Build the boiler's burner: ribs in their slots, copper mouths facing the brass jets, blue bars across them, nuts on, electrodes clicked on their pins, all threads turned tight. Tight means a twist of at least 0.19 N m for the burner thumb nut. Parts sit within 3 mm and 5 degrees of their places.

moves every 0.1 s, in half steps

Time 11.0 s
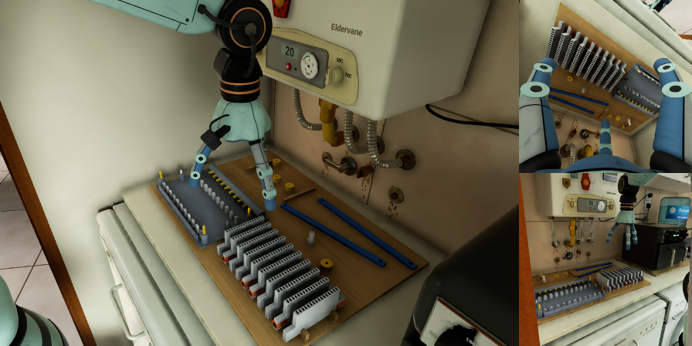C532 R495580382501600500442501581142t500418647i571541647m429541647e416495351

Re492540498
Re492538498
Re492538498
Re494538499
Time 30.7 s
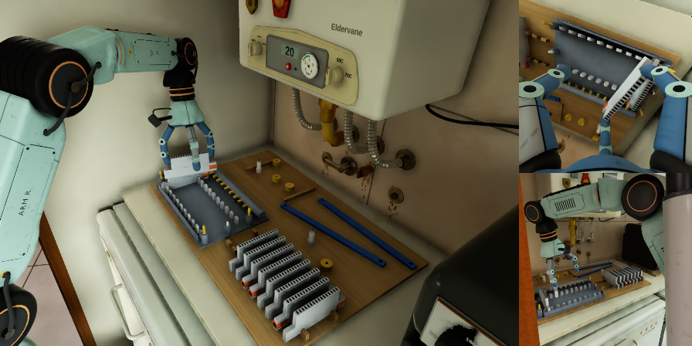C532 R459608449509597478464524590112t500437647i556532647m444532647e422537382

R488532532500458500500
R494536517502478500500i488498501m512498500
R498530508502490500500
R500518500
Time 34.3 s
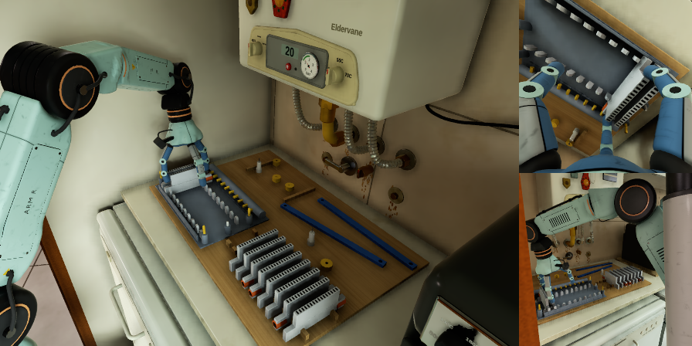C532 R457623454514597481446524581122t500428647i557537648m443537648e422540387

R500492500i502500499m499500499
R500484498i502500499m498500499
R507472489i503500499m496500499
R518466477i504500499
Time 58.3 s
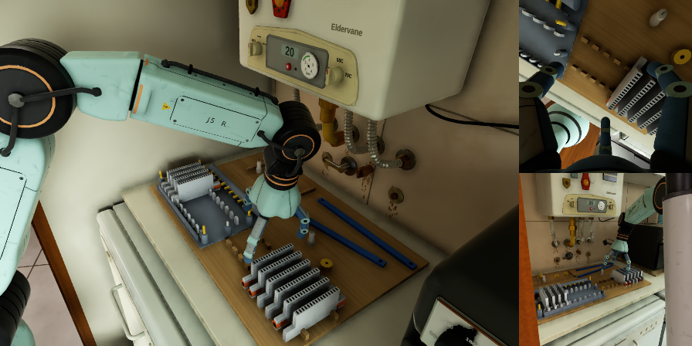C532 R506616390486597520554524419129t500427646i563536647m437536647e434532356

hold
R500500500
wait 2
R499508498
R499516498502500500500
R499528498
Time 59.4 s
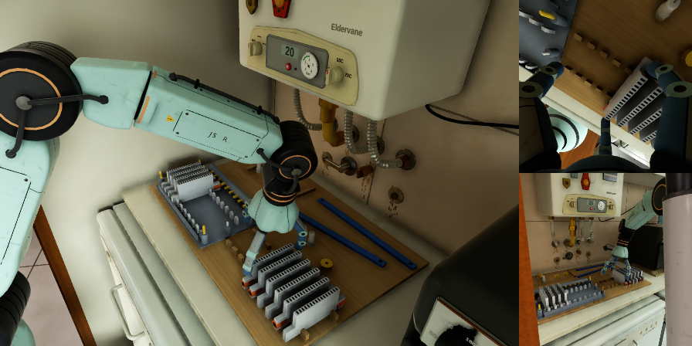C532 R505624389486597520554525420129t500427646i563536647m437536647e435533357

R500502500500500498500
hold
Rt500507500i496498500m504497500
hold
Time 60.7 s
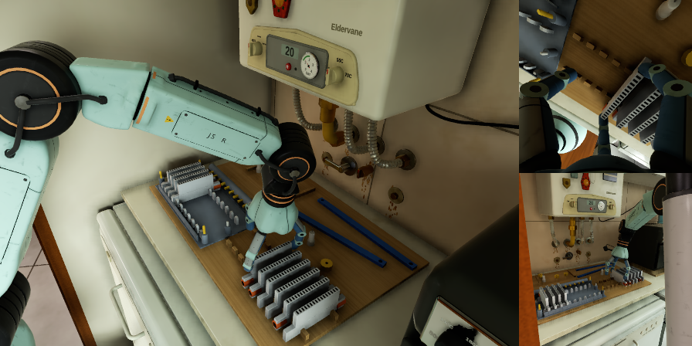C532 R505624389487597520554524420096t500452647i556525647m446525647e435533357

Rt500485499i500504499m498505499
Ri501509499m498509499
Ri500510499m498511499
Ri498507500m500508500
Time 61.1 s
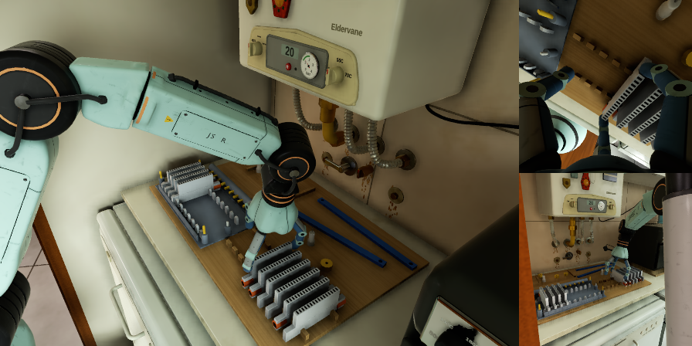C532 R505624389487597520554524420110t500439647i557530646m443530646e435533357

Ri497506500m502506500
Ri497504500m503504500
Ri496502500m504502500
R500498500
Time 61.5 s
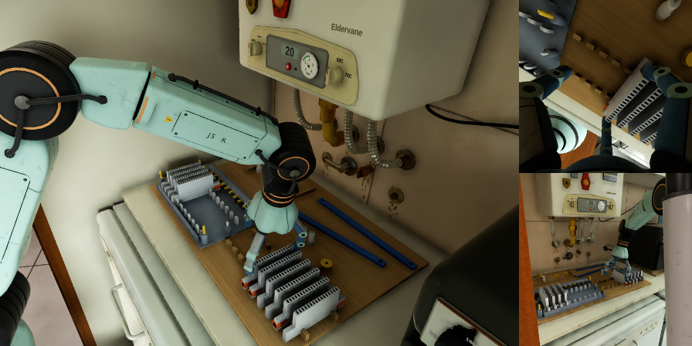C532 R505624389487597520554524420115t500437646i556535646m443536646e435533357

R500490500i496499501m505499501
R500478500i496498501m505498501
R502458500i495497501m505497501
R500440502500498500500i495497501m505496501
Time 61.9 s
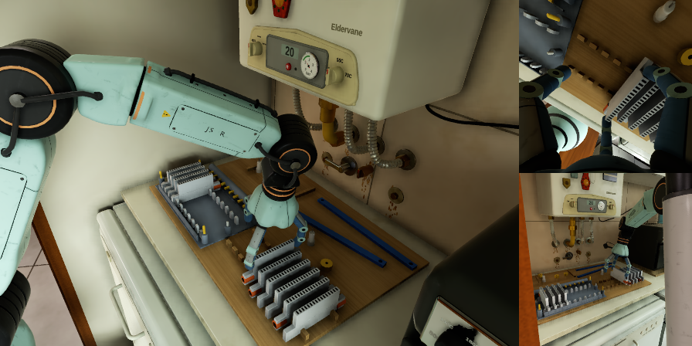C532 R505619389487597520554524420114t500437646i556535646m444535646e434532356

R492436506500488500500i494496501m506496501
R483438512500474500500
R470458524500454500500i494497501m507497501
R457474535500434500500i493497500m507497501
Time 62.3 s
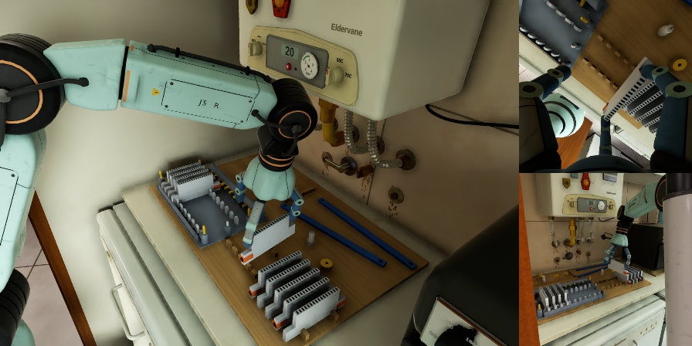C532 R501607392483597518569524432112t500437646i556532647m444532646e430531356

R447488541500418500500
R444496544500410500500
R446500545500406500500i493498501m508498501
R451502542500408500500i492498501
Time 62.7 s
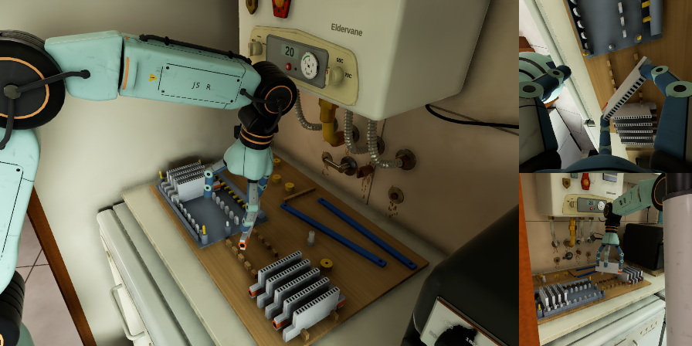C532 R491606399477597505595523480112t500437646i556531646m444531647e428531359

R455502541500410500500i492499501m509498501
R457502541500410500500
R461502544500408500500i491499501m509498500
R464502547502406500500
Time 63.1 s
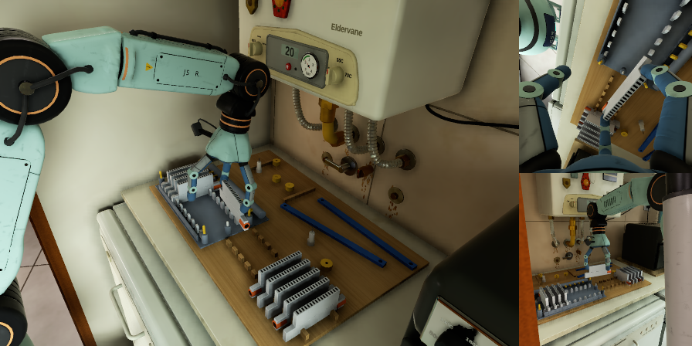C532 R481606409481597487582523552111t500437646i556531646m444531647e426531363

R468500548501406502500
R470500550500404500500i490499501m509499500
R471502555500406500500
R472502557500410500500i489499501m510499501
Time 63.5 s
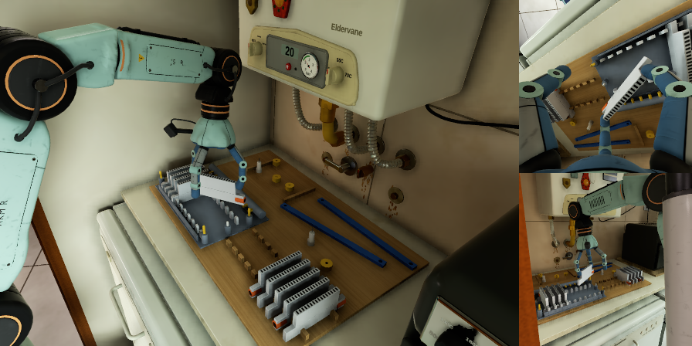C532 R474606420493597477528524593111t500437646i556532646m444531646e425532368

R476502560502410500500
R478502560502414500500i489498501
R478512559500420500500i489498501m511499501
R480522551500434500500i488498501
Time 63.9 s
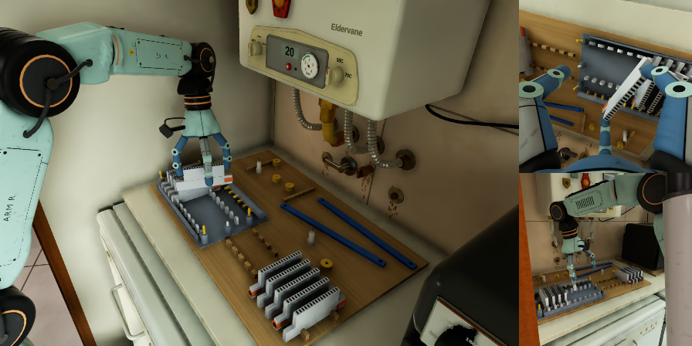C532 R470608433508597478466524591112t500437646i556532647m444532646e423533372

R486532534500456500500
R492536519500474500500m512498501
R496530507502488500500
R500520502
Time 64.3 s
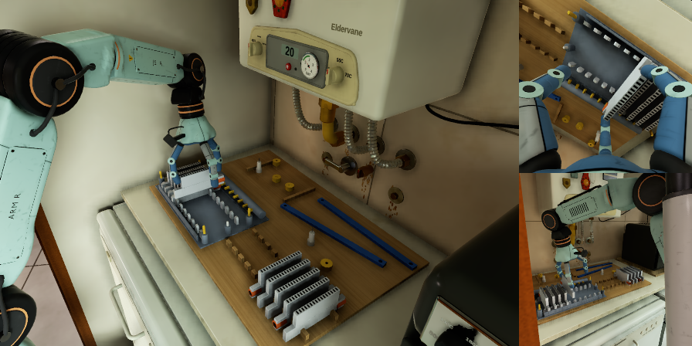C532 R467615438514597480446524580112t500437646i555532647m444532646e422534375

R500510500i488498500m513498501
Ri487497500
hold
hold
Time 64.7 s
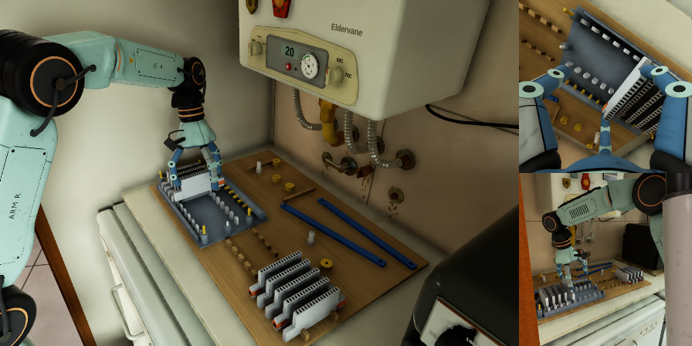C532 R467616439513597480446524581111t500437646i555531646m444532646e423534375

Rm514498501
hold
Ri487498501m515497501
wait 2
R500504502499502498500i486498501m515497500
R499510506
R499516504m515497500
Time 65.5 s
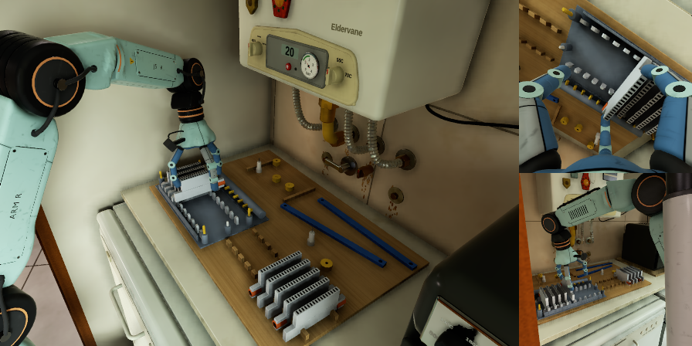C532 R467617439514597480447525581111t500437646i556532646m445531647e423534376

R500518502500500498500
R500516500i484497500m515498500
R498514500
R499512498
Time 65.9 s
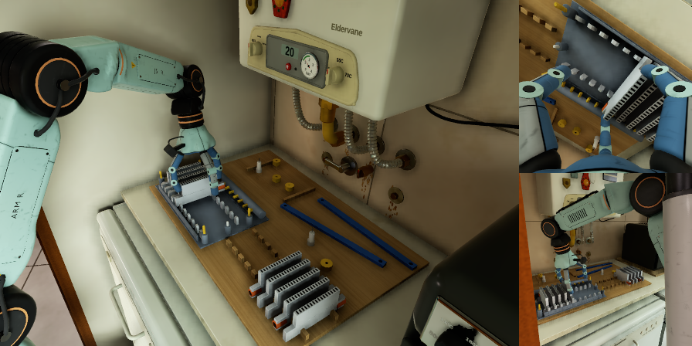C532 R467621439515597480447525581111t500437646i556532646m445531646e423535377

R499510498
R498508500i484498501
R500510500m516497501
Ri483497501
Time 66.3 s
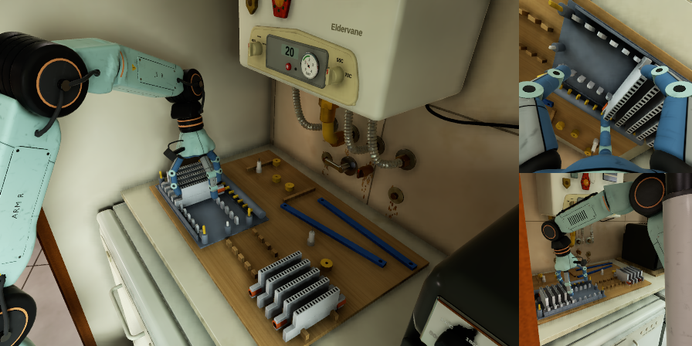C532 R467623439515597480447525581111t500437646i556532646m445532646e423535377

R500502500i483497501m517497501
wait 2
Rt500490500i492503502m508503502
Ri493504503m507504503
Rt500493500i495504503m506504503
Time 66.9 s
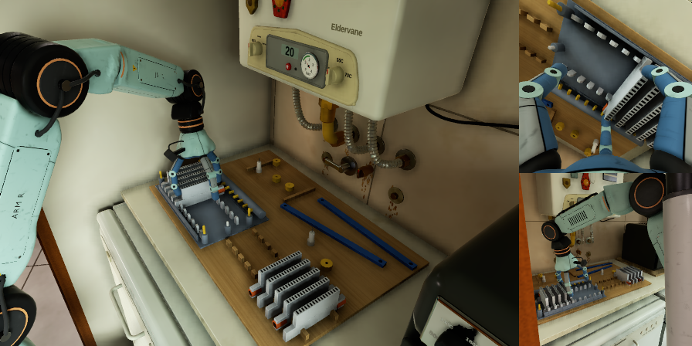C532 R467623439515597480447525581119t500430647i556534647m444535647e423535377

Ri496502502m505502502
Ri497501501m504501501
Ri498501500m502500500
Ri499501500m501500500
Ri500501500m500500499
R500496500i501500499m499500499
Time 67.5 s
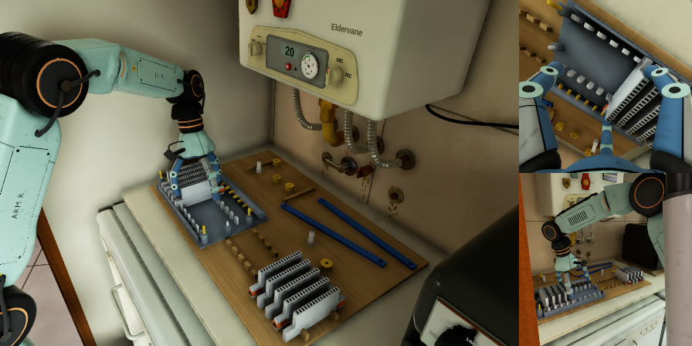C532 R467623439515597480447525581123t500428647i557537649m443537648e423535377

R500488500i502500499m498500499
R501478494500508500500i503500499m497500500
R506470485500518500500i504500499m496500499
R513468470500534500500i504500499
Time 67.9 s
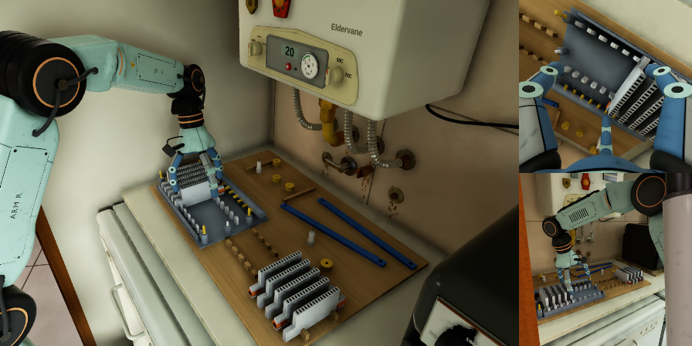C532 R467620438514597479451525583125t500428647i559537648m440537647e423534375

R521476456500554500500m498500499
R525486444500570502500
R528494435500582500500m499500500
R530498433500590500500
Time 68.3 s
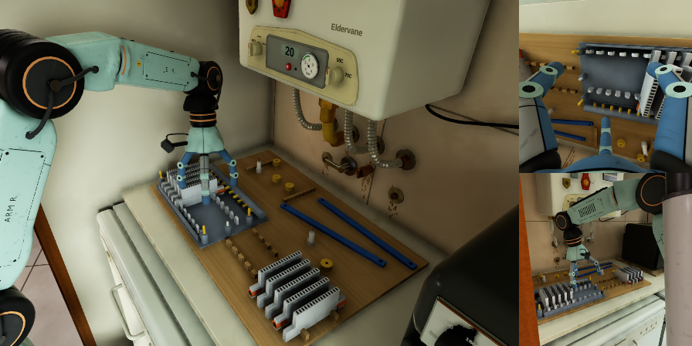C532 R472615428504597476490524597128t500428647i562536647m438537646e424533371

R532500436500594500500
R533502440500592500500
R532502442500592500500
R534500444498590500500
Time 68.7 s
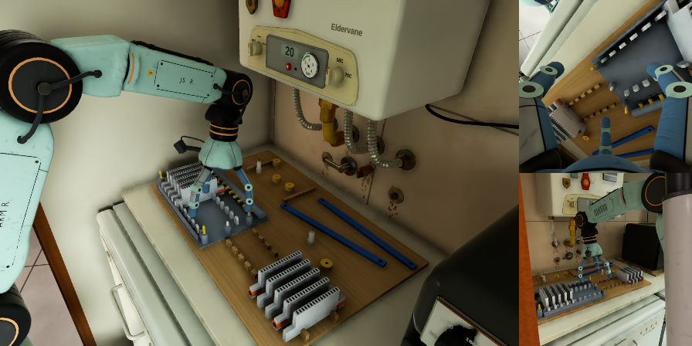C532 R478616414487597480555523580129t500428647i562536647m437537647e427532366

R537500449498588500500
R543500450500590500500
R546500451500592500500
R551500450500594500500
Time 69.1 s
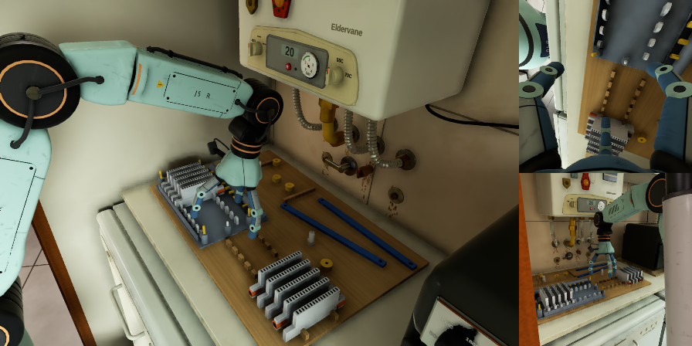C532 R487616402477597495595524519129t500428647i562536647m437537647e430532362

R552502453500592498500
R554502453499590498500
R557500452498590500500
R556500454500584500500
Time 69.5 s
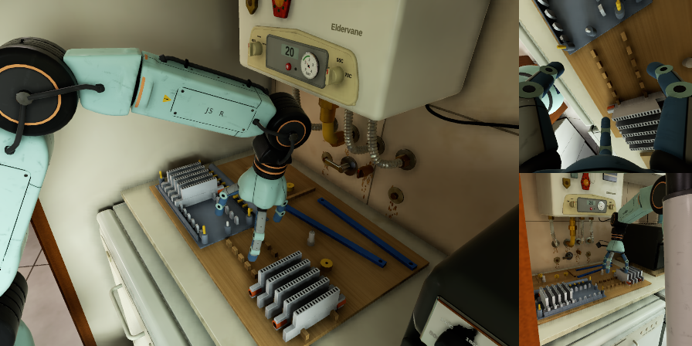C532 R499616392479597511585524453129t500428647i562536647m437537647e433533358

R553502457500576500500
R543502467500558500500
R528500478500536498500
R515500489500518498500
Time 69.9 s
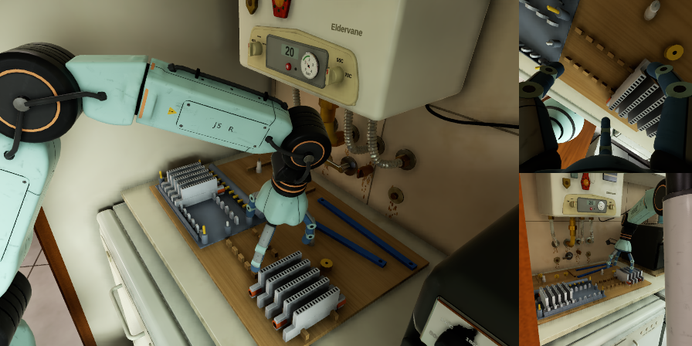C532 R509616384486597520557524421129t500428647i562536647m437537647e436533355

hold
R500500500498502500500
hold
hold
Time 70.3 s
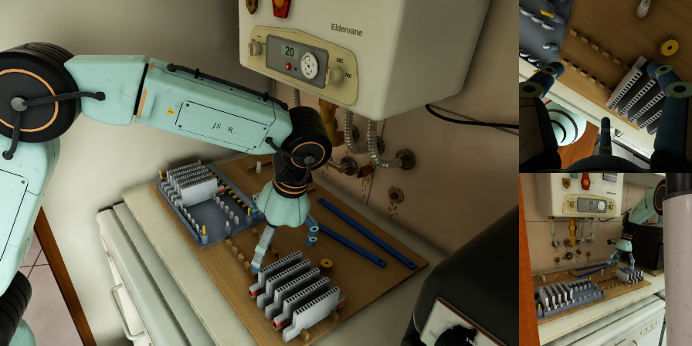C532 R509616384487597520554524419129t500428647i562536647m437537647e436533355

hold
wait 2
R500508500
R499518498502498500500
R497528497
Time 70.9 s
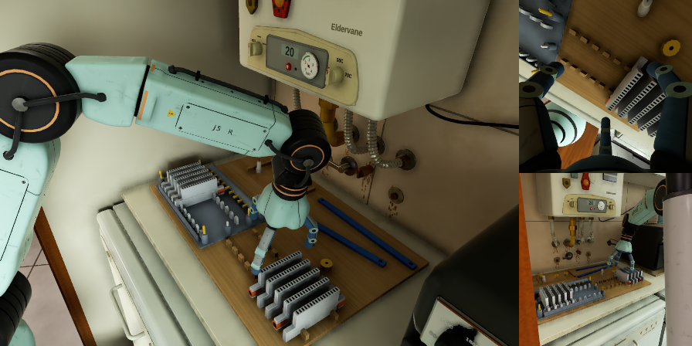C532 R509618384487597520554524420129t500428647i562536647m437537647e436533355

R496534499
R500530500
R500522500
R500510500
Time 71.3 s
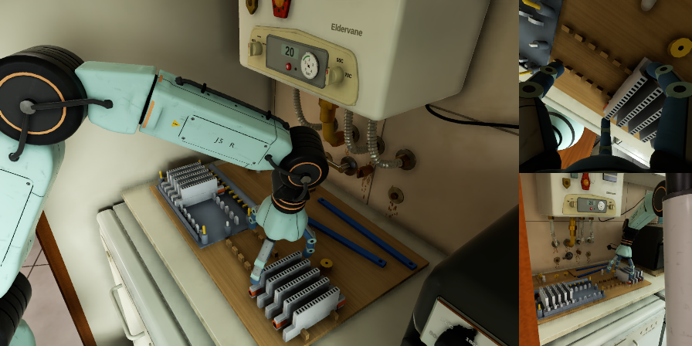C532 R509624384486597520555524420129t500428647i562536647m437537647e437534356

hold
hold
Rt500505500i496497500m504497500
hold
Rt500504500i496497500m504497500
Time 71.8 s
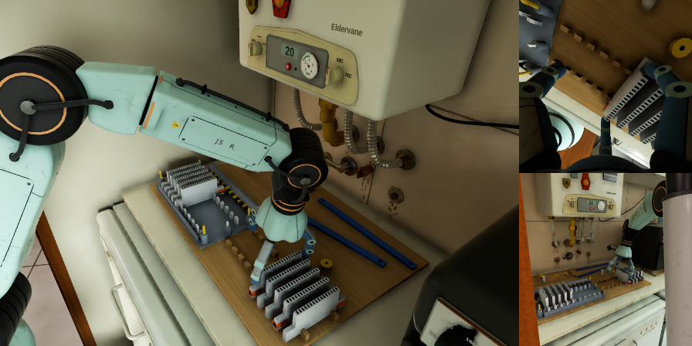C532 R509624384486597520555524420122t500431647i560534647m440535647e438534356

Rt500502500i496498500m504497500
Rt500502500i496498500m505497500
Rt500502500
Rt500503500i500501500m501500500
Rt500499500i498499500m502499500
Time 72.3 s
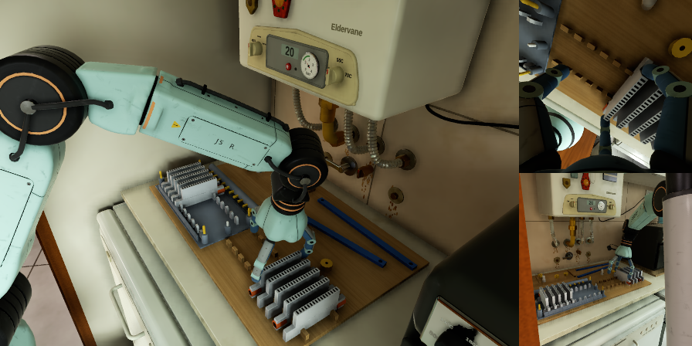C532 R509624384486597520555524420115t500435647i557533646m443532646e438534356

Rt500509501i485492501m516492501
Rt500523500i467481497m533482497
Rt500535496i453474490m547474489
R500500500t500492499i499504500m500504500
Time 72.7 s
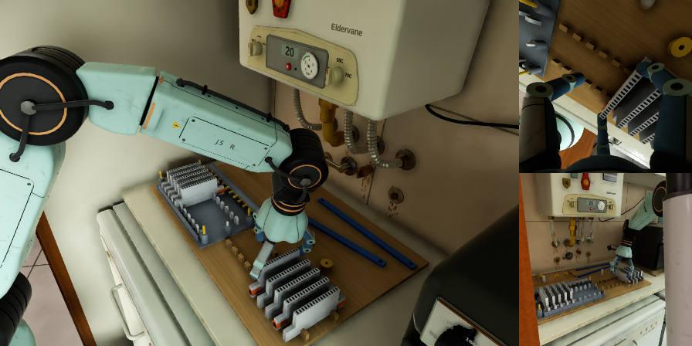C532 R509624383487597520555524420092t500458646i555524647m446523647e438534356

Ri499508500m498507500
Ri499510500m498509500
Ri498506500m501506500
Ri497504500m503505500
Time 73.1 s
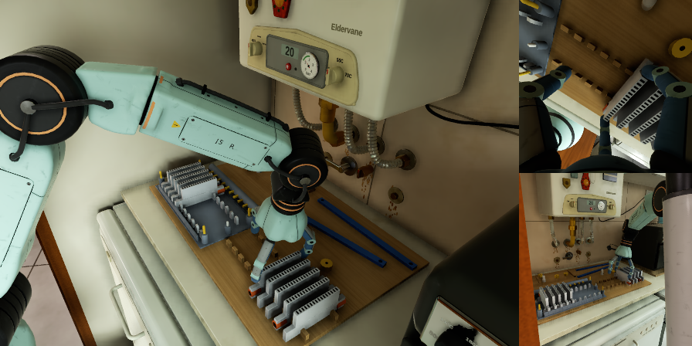C532 R509624384486597520555524420113t500437647i556534646m443532646e437534356

Ri497502500m504504500
Ri497500500m504502500
R500494500m505500500
R500482500i496498500
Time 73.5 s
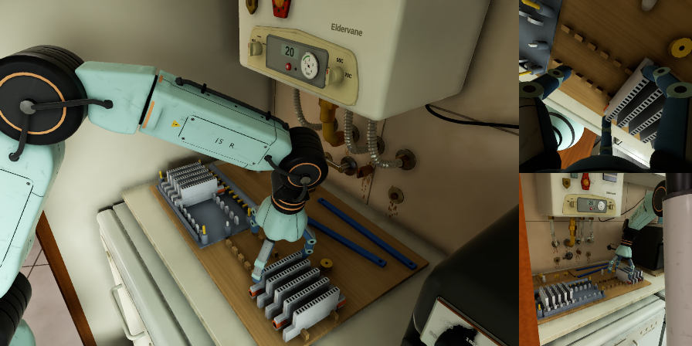C532 R509624384486597520555524420115t500437647i556535646m443535646e437534356

R500462500m505498500
R500444500i495497501m505498501
R495436505500492500500m506497501
R487438511500480500500i494497501m506497501
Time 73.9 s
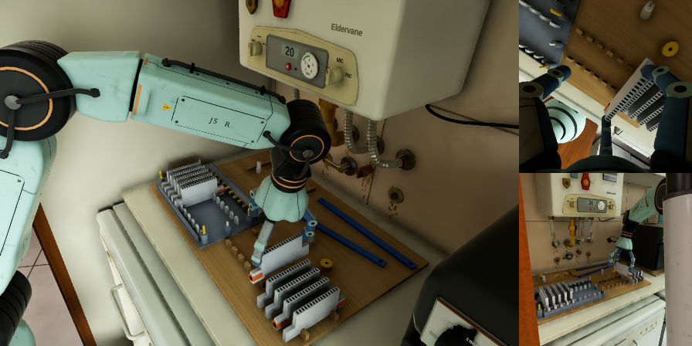C532 R508613384486597520556524421113t500437647i557533646m444534646e434532355

R473452520500460500500m506497501
R460468532500440500500i493497501m506497501
R450484539500422500500m507497501
R444496544500410500500i492498501m507497501
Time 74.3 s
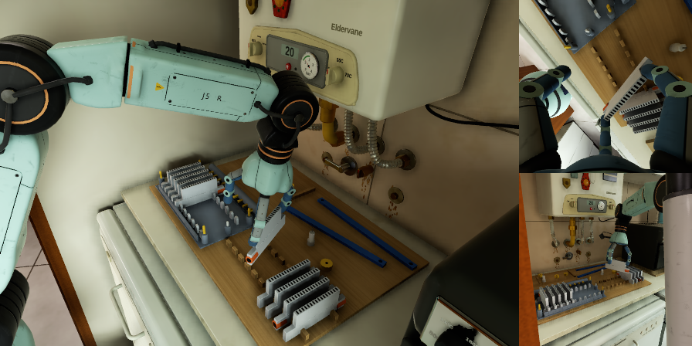C532 R499606391479597510588524459112t500437647i556531646m444532646e431531357

R447500543500408500500
R449500541500410500500
R453502542500410500500i492498500m508498500
R457502541500410500500i491498500
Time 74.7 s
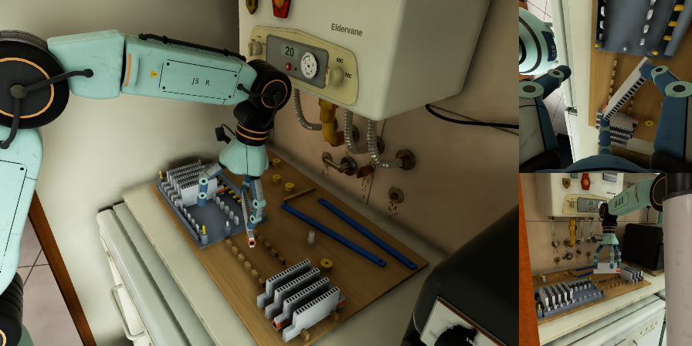C532 R488606400478597494594523525111t500437647i556531646m444531646e428531360

R461502542502408500500
R465500545502408500500m509499501
R466500549500408500500i491499501
R467502552500406500500m510499501
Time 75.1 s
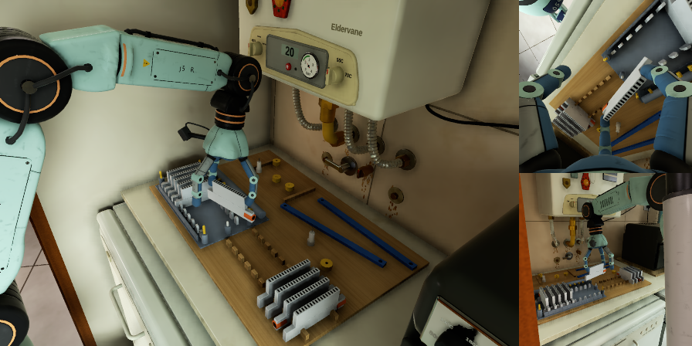C532 R480606410487597481556523580111t500437647i556531646m444531646e426531364

R471502553500408500500
R473502555502410500500i490499501
R474502560501410502500m510498501
R476502560500412500500m511498501
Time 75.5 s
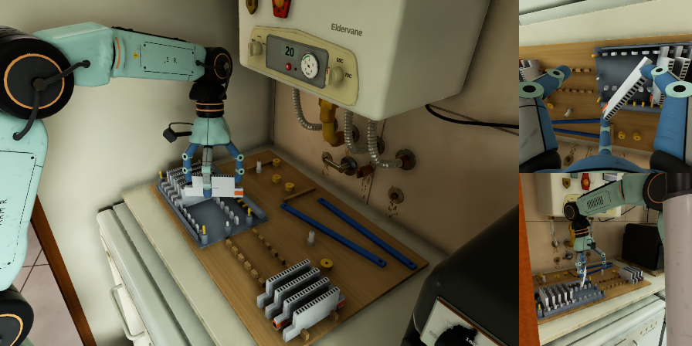C532 R475607420500597476500524597112t500437647i556531646m444531646e424531367

R478508559500418500500i489499501
R479518555500428500500
R485530539500450500500m511498501
R490538524502470500500i488498501m512498501
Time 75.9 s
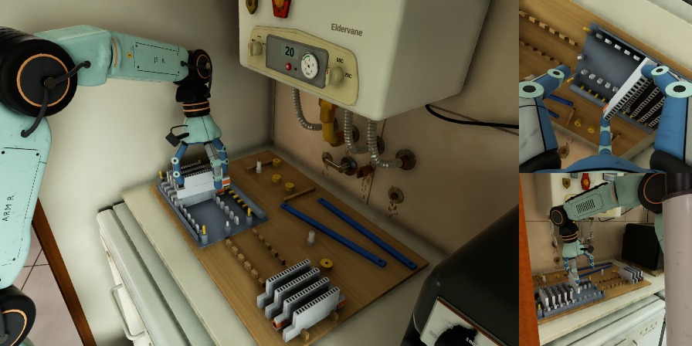C532 R471612432513597479449525583112t500437647i556532646m444531646e422532371

R495532511502486500500
R497524503
R500514500
R500504500500500500500i487497501m513498501
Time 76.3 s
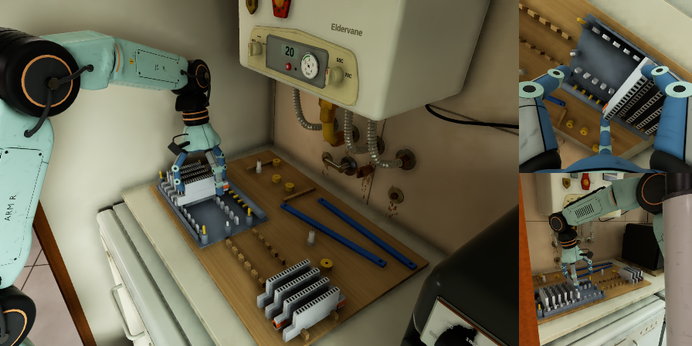C532 R471616433514597480446524581111t500437647i556532646m444531646e423533372

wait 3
Ri486497501
Rm514498501
hold
hold
R501504502499500498500
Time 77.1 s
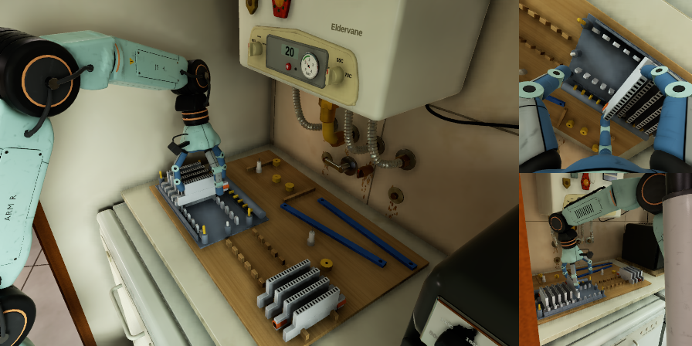C532 R471616433514597480446524581111t500437647i555532647m444531647e423533372

R501508506497498495500i486497500m515498500
R501514504
R500518500i485497500
R499518498m515498500
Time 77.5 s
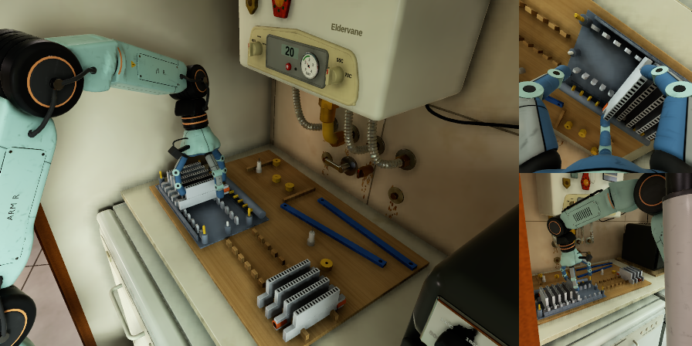C532 R471620434516596479446527580111t500437647i555531646m444531646e423534374

R498514500i485497501m516498501
R498510500
R498510500
R500510500i484497501
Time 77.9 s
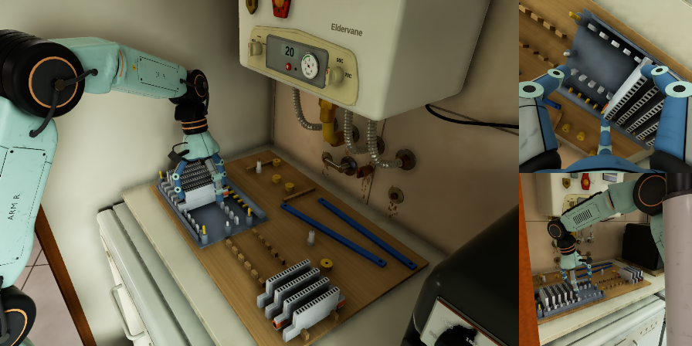C532 R471622434516596479446527580111t500437647i556532646m445532647e423534374

R500510500m516498500
Rm517498500
hold
R500500500i483497500
hold
Rt500493500i488500502m511501502
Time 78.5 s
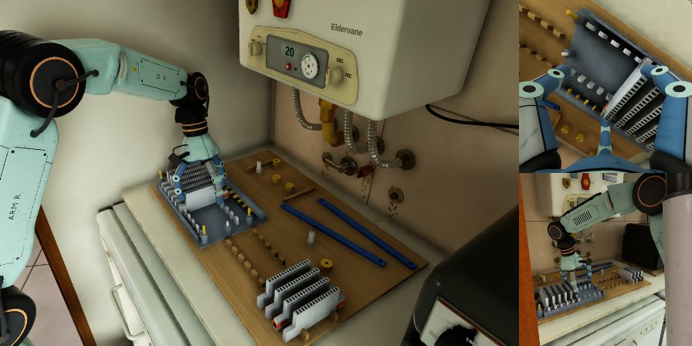C532 R471623434516596479446526580111t500437647i555532646m445532646e423534375

Rt500490500i492503503m507503503
Rt500492500i494503503m506504503
Ri495503502m505503502
Ri496502501m504502501
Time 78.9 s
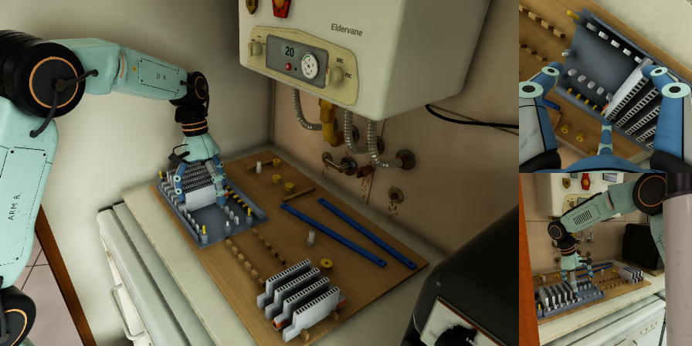C532 R471623434516596479446526580121t500428647i556535648m444536649e423534374

Ri497502500m503502500
Ri498501500m501501500
R500502500i500501500m500501500
R500500500i501501500m499501500
R500492500i502501499m499500499
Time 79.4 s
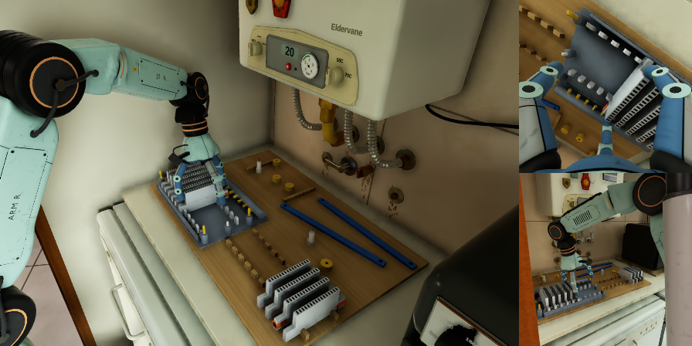C532 R471623434516596479446526580123t500427647i557537648m443537648e423534375

R502482499i502500499m498500499
R509474490i504500499m496499499
R518470476i504499499m496499499
R533472454m497500499
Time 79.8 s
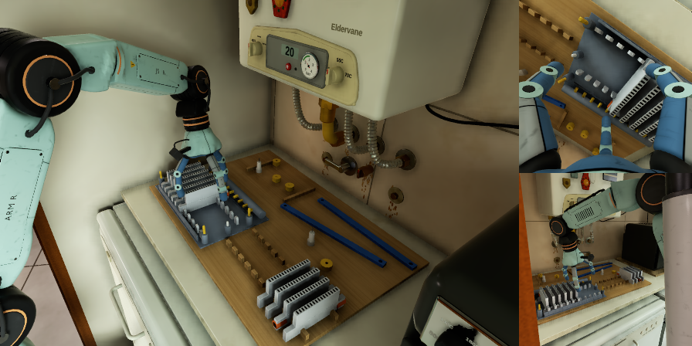C532 R473618431516596479446526580127t500427647i561536647m439536647e423533372

R548480437
R557490423m499500500
R563498414500500500500m499500500
R566502411
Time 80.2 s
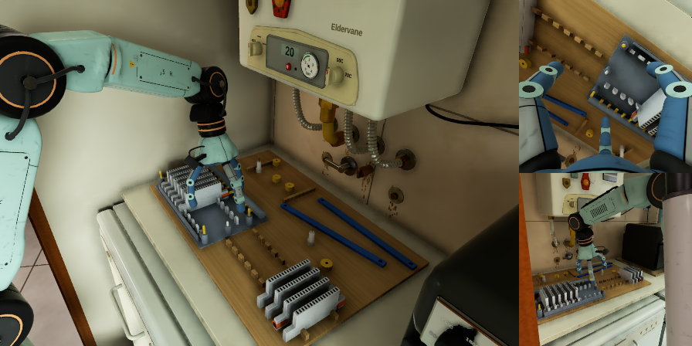C532 R484615415515597479446526580129t500427647i562536647m438536647e422530364

R566502413500502500500
R566502413
R566502413500500500500
R568502411
